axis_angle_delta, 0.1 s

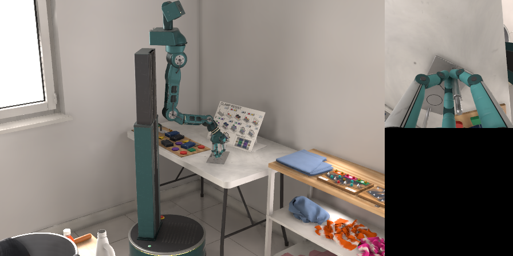R 333 87 59, 1 -1 -100, -99 14 -1, 1, tips 0 -8 152, 9 5 154, -6 4 152. Base. Camera 601 -2987 1288, -13 94 -32, 99 14 0

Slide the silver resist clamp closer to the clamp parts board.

position: -4.2 1.3 -0.1; rotation: 0.49 0.65 -0.57 0.9; gripper: 0.0; thumb: 0.0 0.3 -0.1; index: -0.9 -0.5 -0.4; middle: 0.4 -0.2 -0.2
base: 0.0 0.0 0.0
